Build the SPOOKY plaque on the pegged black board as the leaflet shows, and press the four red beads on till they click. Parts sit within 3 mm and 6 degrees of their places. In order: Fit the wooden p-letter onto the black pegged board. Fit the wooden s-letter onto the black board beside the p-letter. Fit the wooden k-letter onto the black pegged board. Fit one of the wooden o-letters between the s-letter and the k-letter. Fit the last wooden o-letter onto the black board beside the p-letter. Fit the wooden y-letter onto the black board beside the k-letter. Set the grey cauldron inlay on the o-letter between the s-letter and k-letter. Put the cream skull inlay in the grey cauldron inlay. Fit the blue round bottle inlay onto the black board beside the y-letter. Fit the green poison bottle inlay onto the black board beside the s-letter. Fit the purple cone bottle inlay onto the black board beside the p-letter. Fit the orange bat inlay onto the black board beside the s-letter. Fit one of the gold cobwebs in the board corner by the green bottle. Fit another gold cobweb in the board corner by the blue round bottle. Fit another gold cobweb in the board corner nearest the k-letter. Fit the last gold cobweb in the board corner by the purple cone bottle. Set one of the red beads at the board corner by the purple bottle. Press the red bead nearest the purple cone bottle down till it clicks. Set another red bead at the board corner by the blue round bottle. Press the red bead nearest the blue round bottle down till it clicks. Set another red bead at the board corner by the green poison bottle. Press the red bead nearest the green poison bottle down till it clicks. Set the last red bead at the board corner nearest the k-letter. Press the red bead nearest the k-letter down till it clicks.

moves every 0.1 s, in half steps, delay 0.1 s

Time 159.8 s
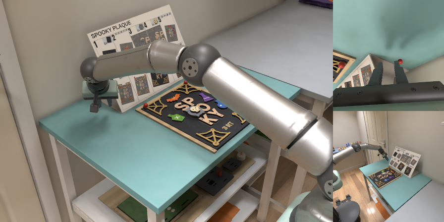C535 R443673514497583556400500494025e520597435

R459506573536478504500
R478510561528484506500
R489512541517490504500
R497508523508494503500
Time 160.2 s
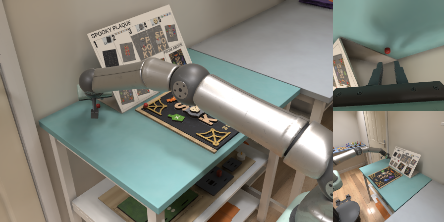C535 R435675527485567572402501479025e515609434

hold
hold
hold
hold
hold
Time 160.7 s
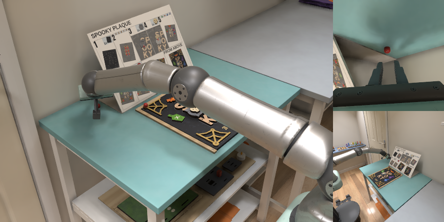C535 R435675529483566573403500478025e515611434

hold
R501500502
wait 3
R500514500502502499500
R500526500
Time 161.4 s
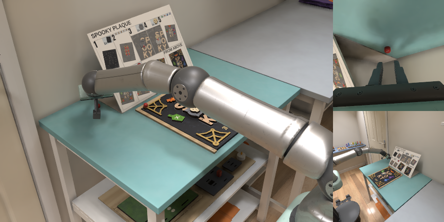C535 R435675529483566573402500478025e515611435

R499534498
R500532500
R500524500
R500516500
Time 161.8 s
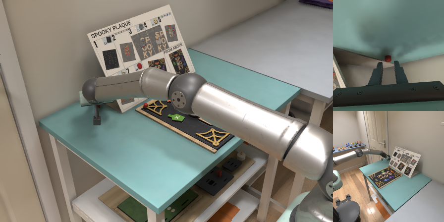C535 R435682529484565574402500479025e514616434

hold
hold
R500500500500500500475
hold
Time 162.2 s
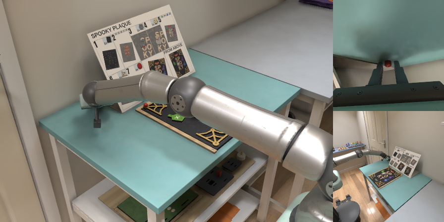C535 R435684529484565574402500479025e513618434

hold
hold
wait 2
R500488500
R501474497
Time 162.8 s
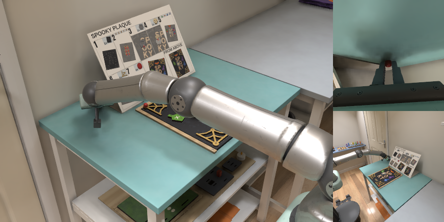C535 R435684529484565574402500479015e513618434

R506458482500502500500e509442496
R513452462500504500500
R532458437500508500500
R556472416500514500500
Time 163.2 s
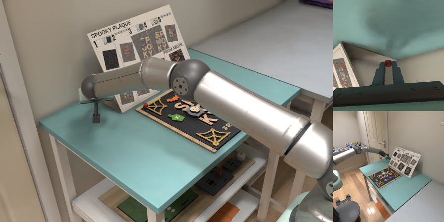C535 R437675523485565575402500481015e515606433

R579486409499516498500
R596496413499516498500
R603500419497518499500
R607502423497518499500e522428450
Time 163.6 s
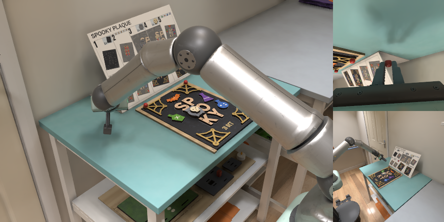C535 R456672504493565576400500491015e516580419

R612502430499518498500e525438455
R616502435499518498500e525444457
R615502437499518498500e526450463
R617502443499518498500
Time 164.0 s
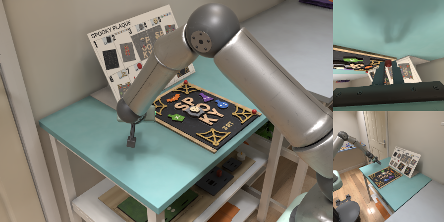C535 R480672488503565576400500504015e522565408

R619500447500518500500
R620500450500516500500
R622502456499518498500
R624502460499518498500
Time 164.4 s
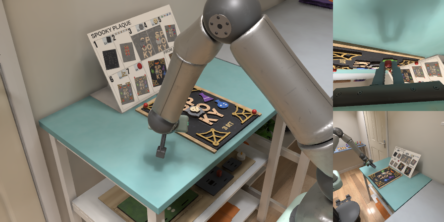C535 R507672477512565575401500517015e529555401

R623506467499516498500
R615510474500516500500
R588518483500512500500
R556524490499508498500
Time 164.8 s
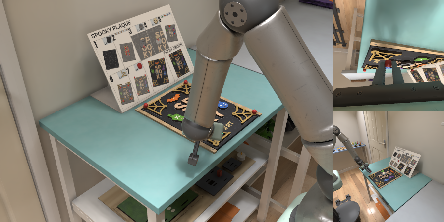C535 R533673470521565573404500528015e535550400

R526518496
R508506499
R502502499
hold
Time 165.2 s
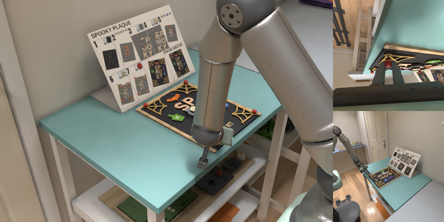C535 R538676469524565572405501531015e534551402

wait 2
R498502501
R498504501
R498510501
R500512500
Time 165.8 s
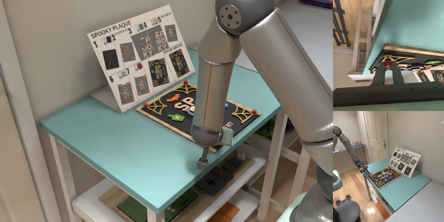C535 R538677469524566572405501531015e534552403

R500510500
R500508500
hold
hold
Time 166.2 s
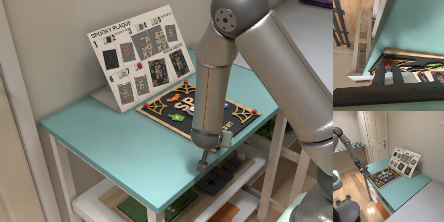C535 R538679469524566572405501531015e532554404

R500500500500500500511
hold
hold
hold
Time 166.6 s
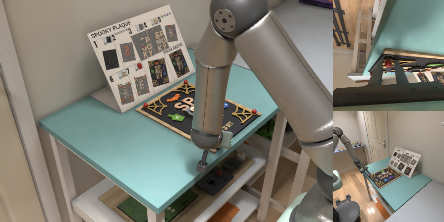C535 R538679469524565572405501531026e532554404

hold
R500492500493500503500
R500486500482500508500
R502490499468500511500
R500498496458500513500
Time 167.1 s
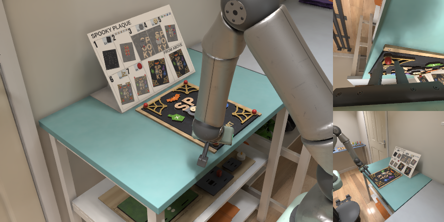C535 R538678469521573565405500531026e536550403

R498500496458500513500e566472523
R497500499460500514500
R500500500462500513500
R499498498462500512500e581494555
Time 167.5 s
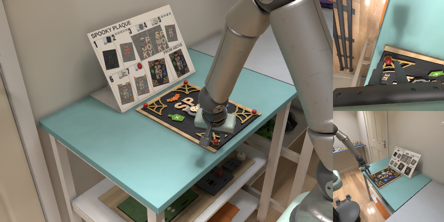C535 R538677469513591539405500531026e551544408

R500498496458500513500e580502558
R498500496456498514500e571510557
R498500496462498513500
R498500494472500510474
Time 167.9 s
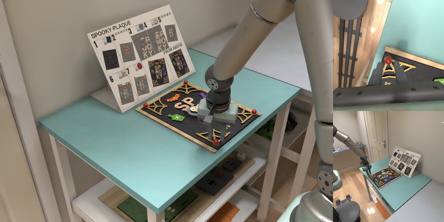C535 R538677468504599510405500531026e567545420

R498500496485500506500
hold
R499502498498500501500
hold
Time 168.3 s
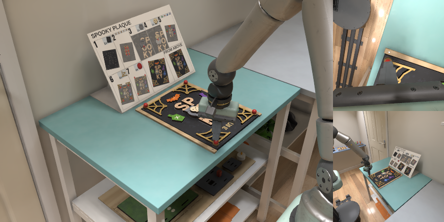C535 R537677468500600501405500531000e573546425

R502506499
R502514499
R500518500
R500518500
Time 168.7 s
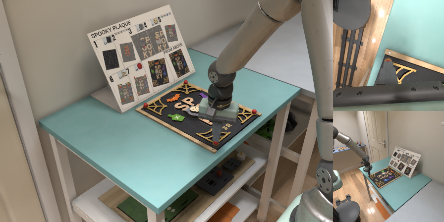C535 R537678468500600500405500531000e573547426

R500520500
R500518500
R500510500
R500498500
R500494500
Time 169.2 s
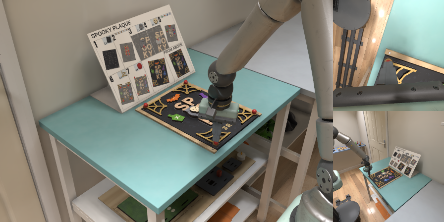C535 R537678468500600500405500531000e573547426

hold
hold
hold
R502488506500510500540
R504474514499526498540
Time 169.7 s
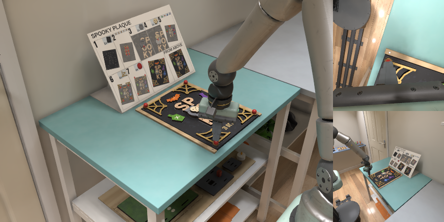C535 R537677468500600500405500531000e573547426

R508454525499548498540
R509438533500564500540
R513426538500574500540
R514424540500578500529
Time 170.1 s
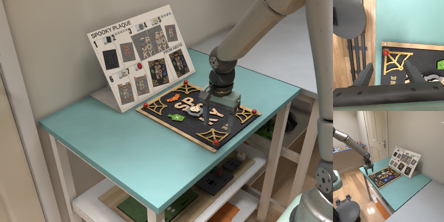C535 R539668473500600500421500561081e574544421

R512424540500580500500
R512426540500580500500
R512426540500578500500
R514424540500578500500
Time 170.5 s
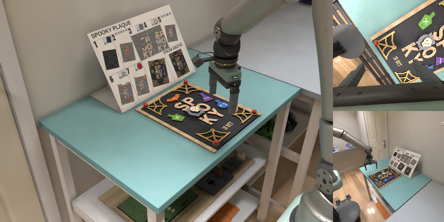C535 R542651482500600500471500596110e575540415

R514424540500580500500
R512424540500578500500
R512428538499576498500
R513434536499570498500
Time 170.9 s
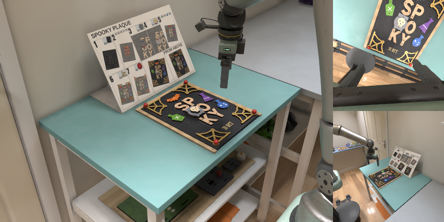C535 R545633491500600500531500595110e574539412

R509450527500552500500
R507468517500534500500
R503486507500516500500
hold
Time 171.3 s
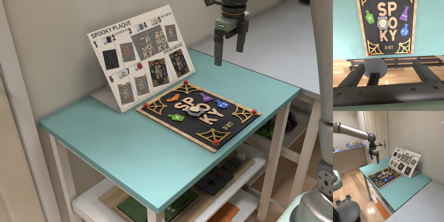C535 R547622497500600500567500574110e573540413

hold
hold
hold
hold
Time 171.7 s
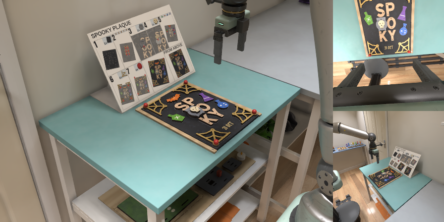C535 R547621497500600500568500573110e573540413

hold
hold
hold
hold
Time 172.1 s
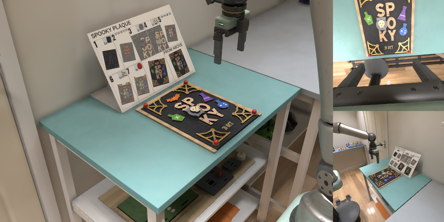C535 R547621497500600500568500573110e573540413

done
